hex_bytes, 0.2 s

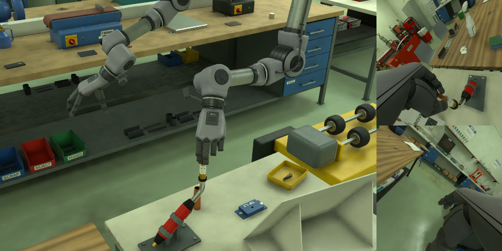R -341 671 1287, -15 99 0, -93 -15 -33, 96, tips 15 -12 123, 26 105 124, 5 106 125, -16 106 122, -40 102 103. L 46 655 987, -1 100 2, 15 -1 99, 14, tips 15 -32 125, 22 -62 125, 5 -62 125, -11 -40 66, -27 -38 59. Camera 1685, 0 49 87, 100 0 0

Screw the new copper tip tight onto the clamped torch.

8008008008008008000008008008008008008008008008008008008008008008008098048078057FE280D8E800800800800800800800800800800800800800800800
